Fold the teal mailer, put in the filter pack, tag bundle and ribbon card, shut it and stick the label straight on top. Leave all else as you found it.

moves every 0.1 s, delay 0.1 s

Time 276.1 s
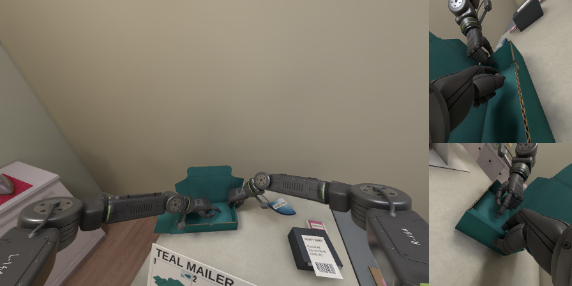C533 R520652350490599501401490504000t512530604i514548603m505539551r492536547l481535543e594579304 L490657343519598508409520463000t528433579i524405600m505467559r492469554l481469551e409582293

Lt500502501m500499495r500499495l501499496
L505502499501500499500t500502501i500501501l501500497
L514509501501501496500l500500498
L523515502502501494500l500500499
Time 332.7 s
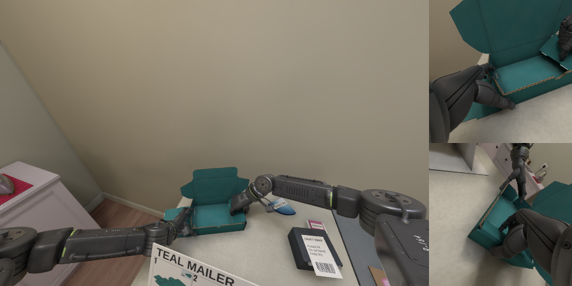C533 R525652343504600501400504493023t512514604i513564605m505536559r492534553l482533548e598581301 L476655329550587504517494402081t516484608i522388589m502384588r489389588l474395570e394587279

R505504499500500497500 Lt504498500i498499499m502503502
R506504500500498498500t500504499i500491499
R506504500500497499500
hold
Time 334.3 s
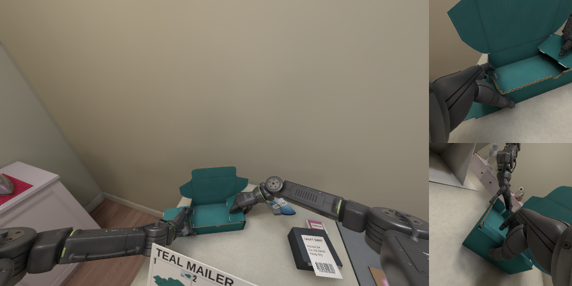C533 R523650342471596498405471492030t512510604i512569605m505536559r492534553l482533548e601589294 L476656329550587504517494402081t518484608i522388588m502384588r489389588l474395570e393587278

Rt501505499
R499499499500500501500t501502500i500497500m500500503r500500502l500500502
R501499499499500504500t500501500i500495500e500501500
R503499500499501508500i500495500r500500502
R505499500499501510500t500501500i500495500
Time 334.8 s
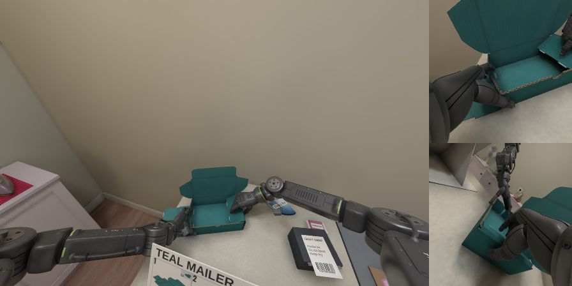C533 R523650342469595497405468492028t512509604i512565605m505536562r492534555l482533549e602589294 L476655329550587504517494402081t518483608i522388588m502384588r489389588l474395570e394587278

R506499500499501511500t501505500i501497500
R505500499500500511500t502516498i502487497m500500498r500500499l500500499
R505500500500500510500t502529494i503476492m500500497r500500497l500500498
R504500500500500507500t503535488i504470486l501500498
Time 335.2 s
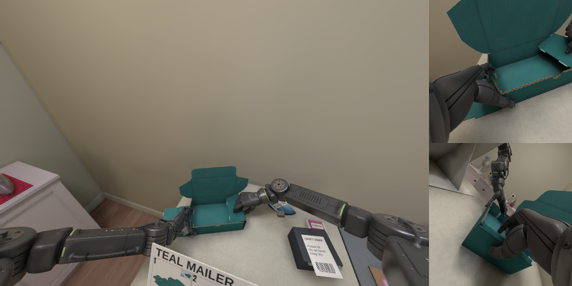C533 R525649343455589497411455493012t513520603i514552603m505536560r492534554l482533549e602592291 L476655329550587504517494402081t519483608i522388588m502384588r489389588l474395570e393587278

Rt502527490i503479490m500500497r500500498l501501498
R499501499500500495500t502524492i503479492r500500498l501501498
R496502498501500487500t501517495i501484494m500500497r500500498
R495502498501500482500t500511497i499489497r500500498l500500498
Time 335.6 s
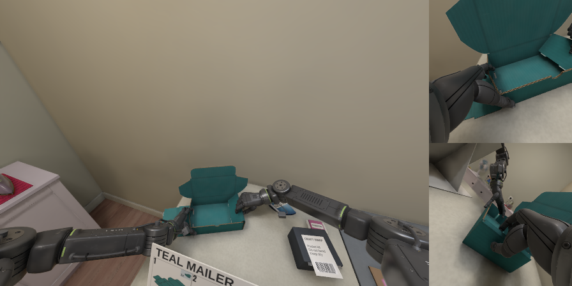C533 R525650343458591497410458493009t513522604i515551604m505536557r492534551l482534546e602592292 L476655329550587504517494402081t519483608i522388588m502384588r489389588l474395570e393587278

R494502499501499479500t500508498i499495498m500500497r500500498l500500498
R494502499501499479500t500505499i499498500r500500498e494479518
R494504499502500478500t501503500i500501501r500501498l500500498
R495505499502500478500t501502500i500503502m500501500l500501499
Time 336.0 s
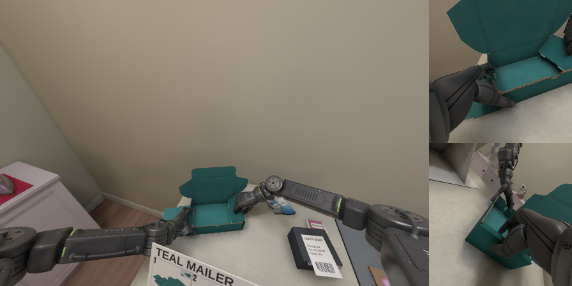C533 R524650343478597498403477492012t513519604i513552604m506536554r492534549l482534544e601587296 L476655329550587504517494402081t519483608i522388588m502384588r489389588l474395570e393587279

R496505499502500479500t500502500i500502501m500501501r500501500l500500501
R497504499501500485500t500501500i500501500m500500502r500501502
Rt500501500i500501500m500500503r500500503l500499502
Rt500501500m500500503l500499502
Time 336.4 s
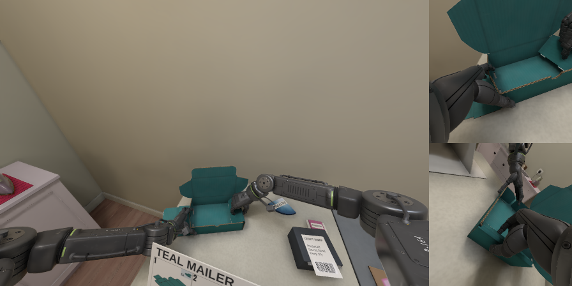C533 R524651343499600500400499492016t513517605i513556605m506537556r492535550l482534545e599581301 L476655329550587504517494402081t519483608i522388588m502384588r489389588l474395570e394587279

Rm500500503r500499503l500499502
Rt500500499l501500502
Rt499503499i500497499m500500502
R501502499t500507499i501493499
R502503499
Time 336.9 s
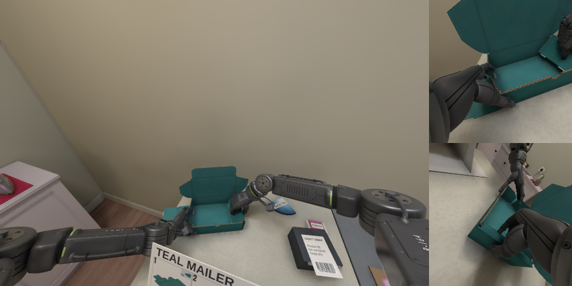C533 R524651343500600500400500492017t513517604i513557605m506537559r492534553l482533548e598580301 L476655329550587504517494402081t519483608i522388588m502384588r489389588l474395570e394587279

R503503499500500498500
R503503499500500496500m500500499
R503503499500500495500t500505499i501492498
R503503499500500496500
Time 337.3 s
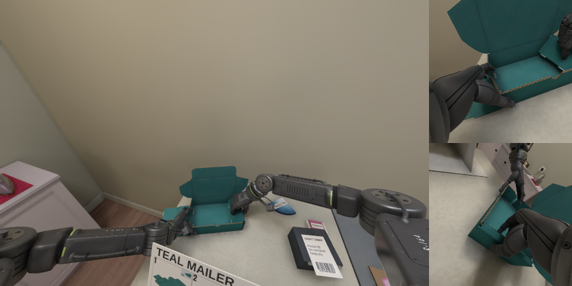C533 R524651343501600500400501492015t513519604i513558605m506537560r492534553l483533548e598580302 L476655329550587504517494402081t519483608i522388588m502384588r489389588l474395570e394587279

hold
R503504499500500498500
hold
hold
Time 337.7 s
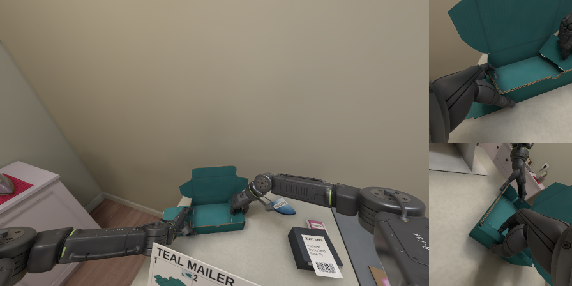C533 R525651343504600501400504492015t513519604i513558605m506537559r492534553l483533548e598580302 L476655329550587504517494402081t519483608i522388588m502384588r489389588l474395570e394587279

Lt499497500
R503503499500500498500t500503499i501493499 Lt496493500
R502502499500500494500t500501500i500498500 Lt496492499
R500500499500500489500t500499500i500501500
R499499499500500485500t500498500i500501500 Lt500495499
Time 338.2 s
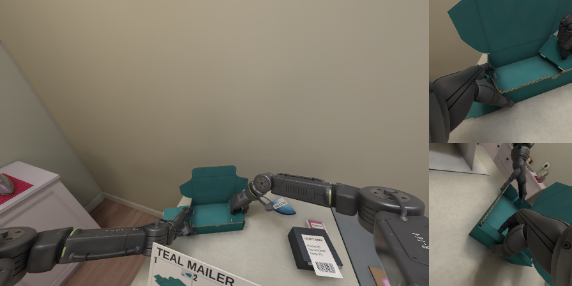C533 R525651343506600501400506492016t513519604i513559605m506537559r492534553l483533548e598579303 L476655329550587504517494402081t517481608i522388588m502384588r489389588l474395570e394587279

R498498500501500485500e485485515 Lt502496500m502503502
R499497499500500494500
R500497499500500504500
R502497499499500513500
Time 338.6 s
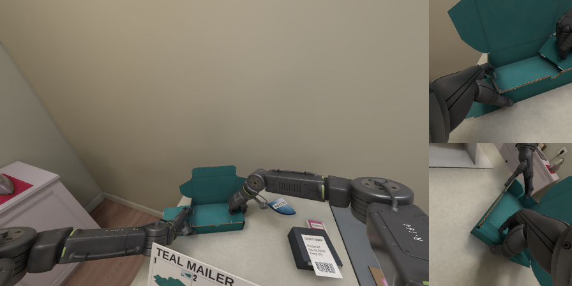C533 R524650343520598502402520492019t513517604i513561605m506537559r492534553l483533548e594575306 L476655329550587504517494402081t517480607i522388588m503384588r489389588l474395570e394587278

R502496499499500517500
R502496499499500518500
R501496499499500518500
R500499499499500517500
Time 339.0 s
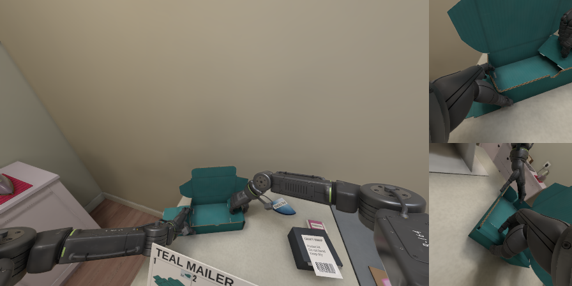C533 R524649343503600500400503492019t513517604i513560605m506537559r492534553l483533548e598578302 L476655329550587504517494402080t517479608i522388588m503384588r489389588l474395570e393587278

R499501499499500517500
R498503499500500516500
R498504499500501515500t501503500
R498503499500501511500
